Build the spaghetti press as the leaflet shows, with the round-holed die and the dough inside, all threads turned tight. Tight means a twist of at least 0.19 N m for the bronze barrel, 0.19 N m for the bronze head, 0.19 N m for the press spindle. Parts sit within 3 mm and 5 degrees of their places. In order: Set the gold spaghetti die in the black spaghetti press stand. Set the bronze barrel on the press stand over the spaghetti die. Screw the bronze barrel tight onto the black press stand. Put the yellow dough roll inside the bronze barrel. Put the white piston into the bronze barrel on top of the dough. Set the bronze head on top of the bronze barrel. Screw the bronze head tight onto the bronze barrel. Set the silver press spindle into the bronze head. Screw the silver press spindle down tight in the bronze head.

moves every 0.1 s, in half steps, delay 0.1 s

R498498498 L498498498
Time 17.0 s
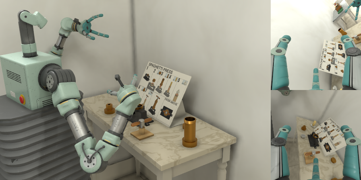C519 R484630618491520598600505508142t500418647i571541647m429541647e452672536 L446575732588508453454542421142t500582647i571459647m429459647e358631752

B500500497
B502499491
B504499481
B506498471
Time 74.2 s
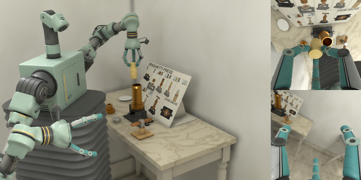C519 R455630518580521556556505417142t500418647i571541647m429541647e367672504 L492620707500600500583500444036t500525646i524486646m478487645e446587752

L512480440e549468480
L513486436500504500500e538446476
L513496442e528448478
L508506458498504500500e521468483
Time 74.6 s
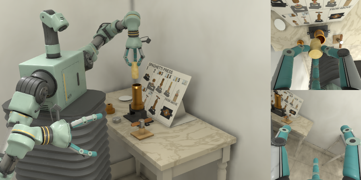C519 R455630518580521556556505417142t500418647i571541647m429541647e367672505 L494618697500600501581501442036t500525646i523486646m478487645e452581749

L503510475e513490493
L500508490e506502499
Le502502500
hold
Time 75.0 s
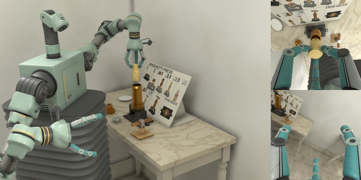C519 R455630518580521556556505417142t500418647i571541647m429541647e367672505 L495620694500600500581500441036t500525646i523486646m478487645e454580748

hold
hold
L498506500
L498516500
L498530502
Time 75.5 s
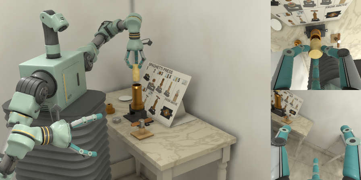C519 R455630518580521556556505417142t500418647i571541647m429541647e367672504 L495621694500600500581500441036t500525646i523486646m478487645e454581748

L496534503
L496532503
L496522501
L498518500i494505498m504503499
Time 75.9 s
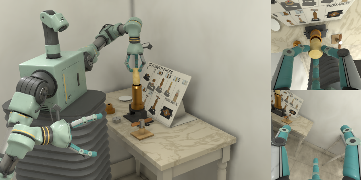C519 R455630518580521556556505417142t500418647i571541647m429541647e367672504 L495627694500600500581500441036t500525646i523486646m478487645e455586749

L498518498
L498526500
L498536500
L496546503e517574505
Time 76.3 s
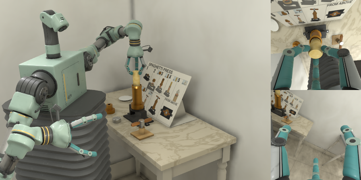C519 R455630518580521556556505417142t500418647i571541647m429541647e367672504 L495631694500600500581500441036t500525646i523486646m478487646e456590750

L496554503e534616495
L498554500e533626493
L498552498e525602491
L496542501e507562494
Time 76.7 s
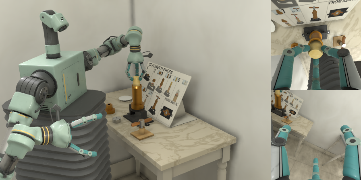C519 R455630518580521556556505417142t500418647i571541647m429541647e367672505 L495641694500600500581500441036t500525646i523487646m478487646e461608749

L494532501e498536498
Le496518501
L496506501
L498500500
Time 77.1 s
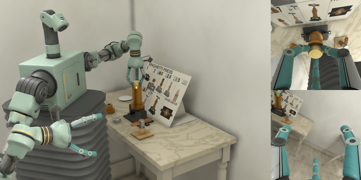C519 R455630518580521556556505417142t500418647i571541647m429541647e367672505 L495644694500600500581500441036t500525646i523487646m478487646e461613749

hold
Li494506497
hold
hold
hold
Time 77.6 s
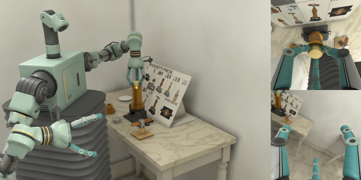C519 R455630518580521556556505417142t500418647i571541647m429541647e367672505 L495644694500600500581500441035t500525646i524487646m478487646e461613749

L496498503
hold
hold
hold
hold
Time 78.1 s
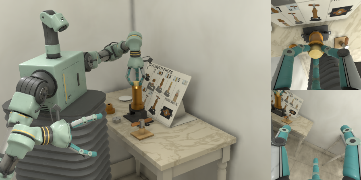C519 R455630518580521556556505417142t500418647i571541647m429541647e367672505 L495644695500600500581500441036t500525646i524487646m478487646e460613749

Lt500498499i496503498m502501499
L498498500500502498500t500499500i499500500m501500500e495492503
Lt500501500i501499500m499499500
L498494502500504500500t500503500i503499500m497499500
L498482509500500500500t500504500i504498500m496498500
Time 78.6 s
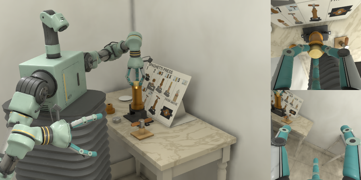C519 R455630518580521556556505417142t500418647i571541647m429541647e367672505 L495644695500600500580500440039t500527646i525486646m477486646e460612749

L497472517500496500500t500507500i505497500m495497500
L499472533502490500500m495497500
L497480546500486500500t500504500
L495490556500482500500
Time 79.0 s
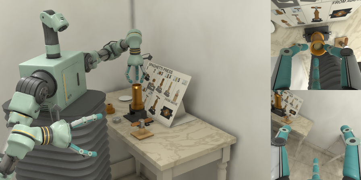C519 R455630518580521556556505417142t500418647i571541647m429541647e367672505 L495641699500600500582500443051t500533646i529483646m471484646e458612750

L492496559500478500500i500499501
L490498563500476500500
L488500564500474500500
L489502566502472500500
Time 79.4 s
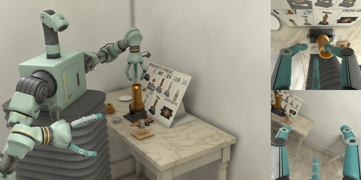C519 R455630518580521556556505417142t500418647i571541647m429541647e367672505 L494641710500600499590499456052t500534646i530482647m470483646e451616752

L489504566502470500500
L485508585502458500500
L479514606500444500500e417502513
L475520628500430500500e401500514
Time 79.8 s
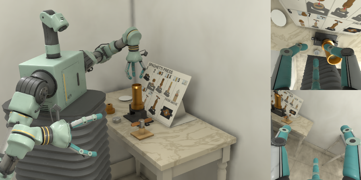C519 R455630518580521556556505417142t500418647i571541647m429541647e367672505 L492642721500600499597500474052t500534646i530482647m470483646e440617754

L473522636502422500500e406498509
L473526640502416500500e417498505
L477528637502412502500
L481536639502412502500
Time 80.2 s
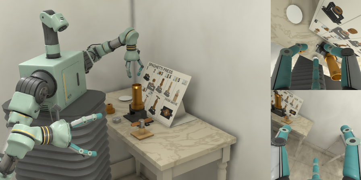C519 R455630518580521556556505417142t500418647i571541647m429541647e367672505 L488647743500600499598500519052t500534646i530482647m470483646e426617755

L487538637502410500500
L493544636502412500500e485518497
L501548635502414500500e502514498
L512552630502418500500e526512499
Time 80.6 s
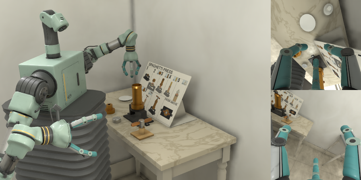C519 R455630518580521556556505417142t500418647i571541647m429541647e367672504 L487654766500600499577500564052t500534646i530482647m470483646e422620755

L526556625502420500500
L542562616502426500500
L555570607502432500500
L559572588502442500500e590496492
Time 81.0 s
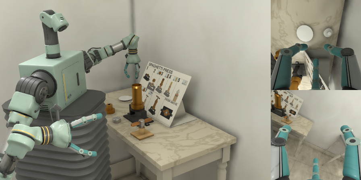C519 R455630518580521556556505417142t500418647i571541647m429541647e367672504 L492664785500600499543501590052t500534646i530482647m470483646e432622754

L557570568502454500500e584482491
L544558544504466499500
L528546525504476499500
L515528511
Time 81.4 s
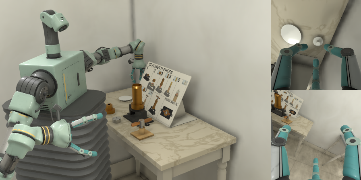C519 R455630518580521556556505417142t500418647i571541647m429541647e367672505 L500675795499600500522501598052t500534646i530482647m470483646e444620753

L507514503
hold
hold
hold
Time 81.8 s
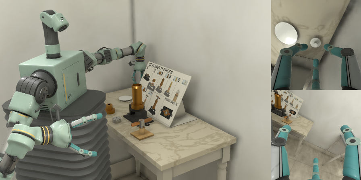C519 R455630518580521556556505417142t500418647i571541647m429541647e367672505 L501677795499600500520500598052t500534646i530482647m470483646e445620753

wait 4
L497496496
hold
hold
L498496498
hold
hold
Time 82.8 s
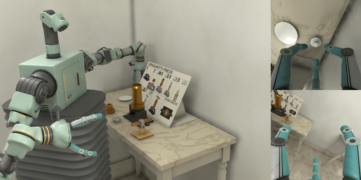C519 R455630518580521556556505417142t500418647i571541647m429541647e367672505 L501677795499600500520500598052t500534646i530482647m470483646e445620753

L498508498t500494501i495503500m505503501
L497520496500500498500t500490501m509505501
L497538496t500495500i495503500
L497548496t500495500i495503500
L498552498t500498499i499501499m502501499
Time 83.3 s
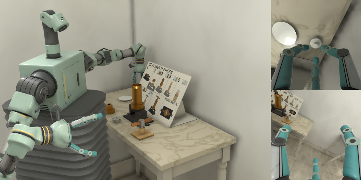C519 R455630518580521556556505417142t500418647i571541647m429541647e367672505 L501684795500600500519500598036t500526647i523486647m479488647e445623752

L498552498t500494498i495503498m505503497
L498542498t500499500i498502500m500500499
L498528498m499499501
L498514498
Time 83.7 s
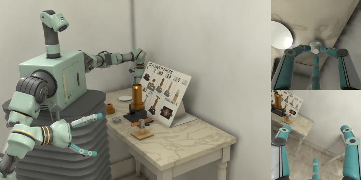C519 R455630518580521556556505417142t500418647i571541647m429541647e367672505 L501690794500600500519500598031t500524646i521488646m480489646e445626751

hold
hold
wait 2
Lt500491500i492504500m508505500
Lt500488500i489506500m511507500
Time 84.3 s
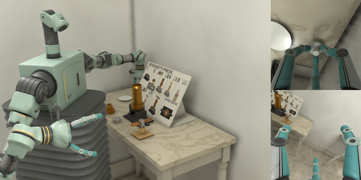C519 R455630518580521556556505417142t500418647i571541647m429541647e367672505 L501691794500600500520500598032t500524647i521488647m479488647e445626751

Lt500488500i489506500m511507500
Lt500493497i491505496m510506495
Lt500486492i482511488m519511487
Lt500483490i479512485m522512484
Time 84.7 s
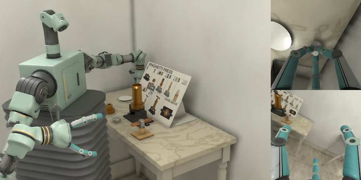C519 R455630518580521556556505417142t500418647i571541647m429541647e367672505 L501691794500600500520500598013t500514647i513493647m487493647e445626751

L498486498i479512485
L498468498t500480488i475514482m525514482
L491444494500502500500t500479488i474514481m526514481
L480420484500506500500t500479487i474515480m527515480
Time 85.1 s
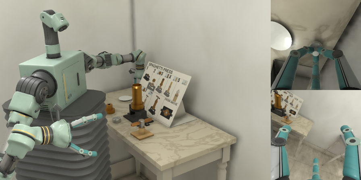C519 R455630518580521556556505417142t500418647i571541647m429541647e367672505 L500688794500600500520500598011t500513646i512493646m488493646e444625752

L465402468500512500500t500479487i473515480
L451392451500516500500
L443390432500520500500i473516479m528515479
L444392415500522500500t500478487
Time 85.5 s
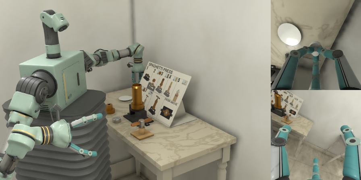C519 R455630518580521556556505417142t500418647i571541647m429541647e367672505 L494672788500600500527500596011t500513646i512493646m488493646e433622754

L449400402500524500500
L460406392498526500500i472516478m528516478
L470414384498528500500
L481420377498528500500
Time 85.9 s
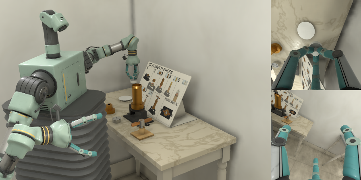C519 R455630518580521556556505417142t500418647i571541647m429541647e367672505 L487657772501600501540499592011t500513646i512493646m488493646e422618755

L490426373498530500500
L500430369498530500500
L507436366498530502500
L513440365498530502500
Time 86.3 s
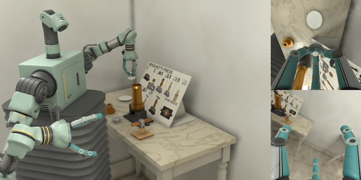C519 R455630518580521556556505417142t500418647i571541647m429541647e367672505 L487647754501600501553499585011t500513646i512493646m488493646e423616755

L517444364498530500500
L519446363498530500500
L521450363498528500500
L521454363498526500500
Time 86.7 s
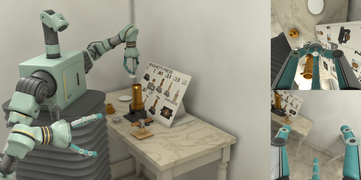C519 R455630518580521556556505417142t500418647i571541647m429541647e367672505 L490637729500600500568499574011t500513646i512493646m488493646e435612755

L521458361498524500500
L518464360498522500500
L514470369498520500500
L507480386500516500500
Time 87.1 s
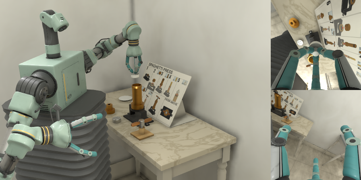C519 R455630518580521556556505417142t500418647i571541647m429541647e367672505 L494632710500600500576500565011t500513646i512493646m488493646e452606752

L502490412
L500502441498506500500
L497506466
hold
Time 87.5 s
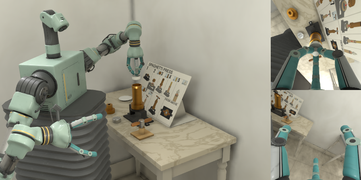C519 R455630518580521556556505417142t500418647i571541647m429541647e367672505 L495631696500600501580500560011t500513646i512493646m488493646e460600749

L497502495
hold
hold
hold
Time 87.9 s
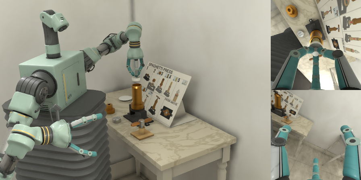C519 R455630518580521556556505417142t500418647i571541647m429541647e367672505 L495632694500600500580500560011t500513646i512493646m488493646e460600749

hold
hold
L500498502
L501498504
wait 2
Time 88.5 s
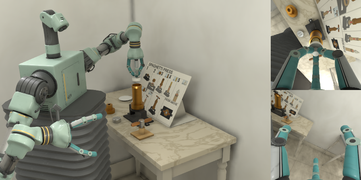C519 R455630518580521556556505417142t500418647i571541647m429541647e367672505 L495632695500600500580500560011t500513646i512493646m488493646e460600749

hold
L496506501
L496518501
L496530501502500500500
L496536501
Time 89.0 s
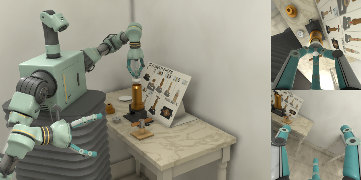C519 R455630518580521556556505417142t500418647i571541647m429541647e367672505 L495635695500600500580500560011t500513646i512493646m488493646e459601750

L498532500
L498524500
L498518500
L498516500
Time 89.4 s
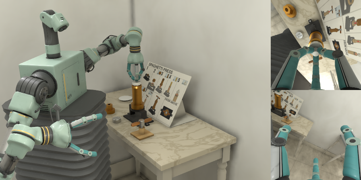C519 R455630518580521556556505417142t500418647i571541647m429541647e367672505 L495639695500600500580500560011t500513646i512493646m488493646e458603750

L496520501
L496526501
L498522500
L498516500
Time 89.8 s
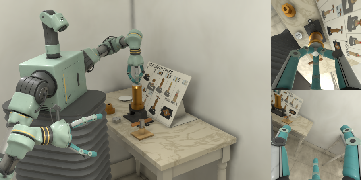C519 R455630518580521556556505417142t500418647i571541647m429541647e367672505 L495643695500600500580500560011t500513646i512493646m488493646e457604750

L498508500
hold
hold
hold
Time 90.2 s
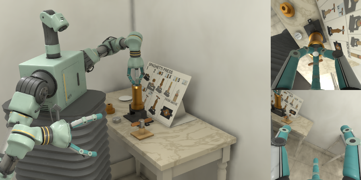C519 R455630518580521556556505417142t500418647i571541647m429541647e367672505 L495645695500600500580500560011t500513646i512493646m488493646e457604751

L498498500500502500500t500483491i478513485m523512485
Lt500494497i492505496m508504496
L498498500500504500500t500501500i501500500m499500500
L498496500t500502500i501499500m498499500
L498486500t500503500i502499500m498499500
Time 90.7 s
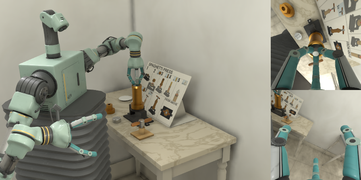C519 R455630518580521556556505417142t500418647i571541647m429541647e367672505 L495645695500600500581500559015t500515646i514492647m486492647e457604751

L498472500t500504499i503498499m497498499
L498452500t500512500i511494500m490494500
L498438500t500520500i517490500m483490500
L498438500t500525501i522487501m478487501
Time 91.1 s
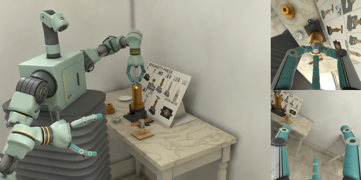C519 R455630518580521556556505417142t500418647i571541647m429541647e367672505 L495639695500600500581500559036t500527646i522487646m477487647e458603750

L498446498t500522500i520488500m480488500
L496466499500502500500
Lt500506500
hold
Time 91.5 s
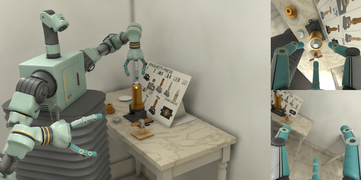C519 R455630518580521556556505417142t500418647i571541647m429541647e367672505 L495632695500600500581500558081t500549646i542476646m458476647e460600749

hold
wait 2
B502495505
B506486515
B511476527
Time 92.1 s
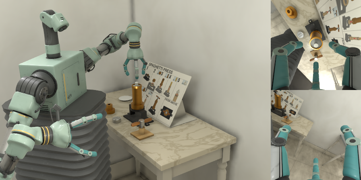C519 R456630518580521556557505418142t500418647i571541647m429541647e369672502 L494633695500600500581500559082t500549647i542475646m457476647e458600748

B516467537
B520458546
B524450554
B528444561
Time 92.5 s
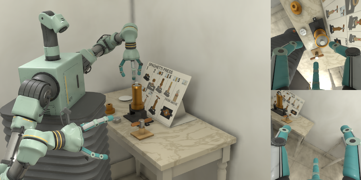C519 R469630509573521565565505425142t500418647i571541647m429541647e387672481 L487632689500600500574500567082t500549647i542475646m457476647e444600736

L500498500 B530440566
B532438569
B533436571
B533436571
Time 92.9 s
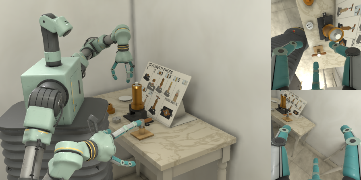C519 R497630495558520579580505440142t500418647i571541647m429541647e419672454 L476632675500600500558500582082t500549647i542475646m457476647e426600715

B531438569
B529443565
B527447559
B523454552
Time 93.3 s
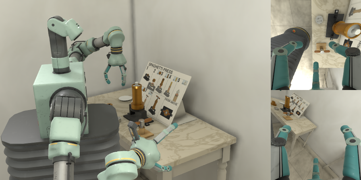C519 R520630488544520588589506455142t500418647i571541647m429541647e454672433 L470632663500600501543500590082t500549647i542475646m457476647e412600692

B519461543
B514470533
B509479522
B504490511
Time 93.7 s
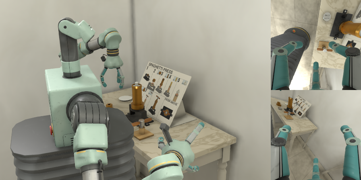C519 R538631487533520592594506466142t500418647i571541647m429541647e474672425 L467632654500600501532500595082t500549647i542475646m457476647e406600678

hold
hold
hold
hold
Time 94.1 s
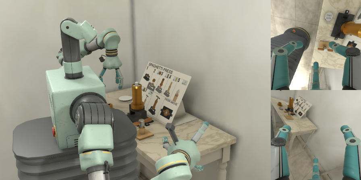C519 R538630488532521592594505466142t500418647i571541647m429541647e475672425 L466632654500600500532500595082t500549647i542475646m457476647e406600678

hold
hold
hold
hold
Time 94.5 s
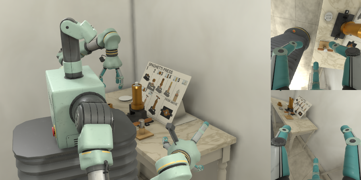C519 R538630487532520592594505466142t500418647i571541647m429541647e475672425 L467632654500600500532500595082t500549647i542475646m457476647e406600677

L495496515500494500500
L493496534500486500500
L486508562500474500500
L483526585500460500500
